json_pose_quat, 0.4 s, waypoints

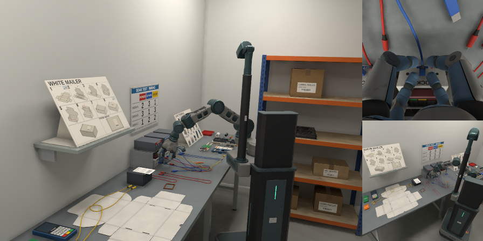R 193 615 56, 18 32 -93, -29 92 26, 27, tips 0 -22 157, 23 0 158, 0 24 158, -24 0 158. Base. Camera -1760 815 731, 97 -15 -20, -15 -99 3
{"arm": {"position": [0.193, 0.615, 0.056], "rotation": [0.112, -0.134, 0.973, 0.148], "gripper": 0.027, "thumb": [0.000, -0.022, 0.157], "index": [0.023, 0.000, 0.158], "middle": [0.000, 0.024, 0.158], "ring": [-0.024, 0.000, 0.158]}, "base": [0.000, 0.000, 0.000]}

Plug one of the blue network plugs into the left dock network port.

{"arm": {"position": [0.197, 0.620, 0.049], "rotation": [0.112, -0.134, 0.974, 0.148], "gripper": 0.026, "middle": [0.000, 0.022, 0.158], "ring": [-0.023, 0.000, 0.158]}}
